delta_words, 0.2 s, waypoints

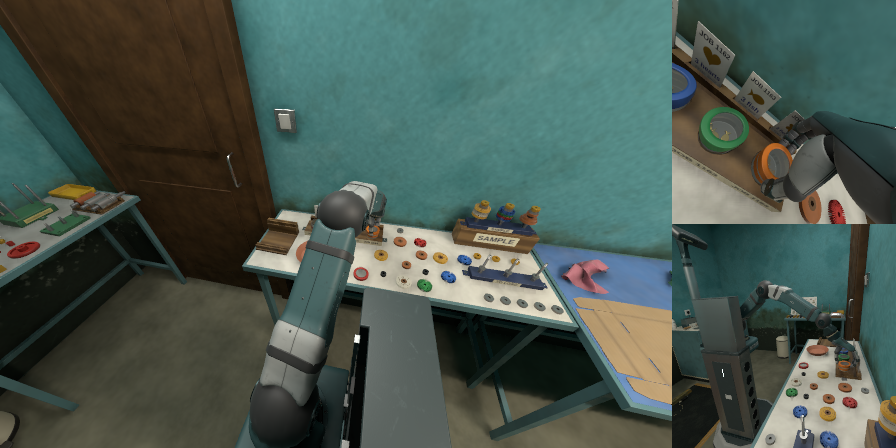R 161 639 750, 3 100 -5, 32 4 95, 51, tips 15 13 124, 21 80 125, 4 78 125. Base. Head -79 39. Camera 1497, 0 63 77, 100 0 0

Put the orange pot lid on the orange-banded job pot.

R right 0 tipaway 0 close 14t500501500i500499500m500499500 B501500500 E504501
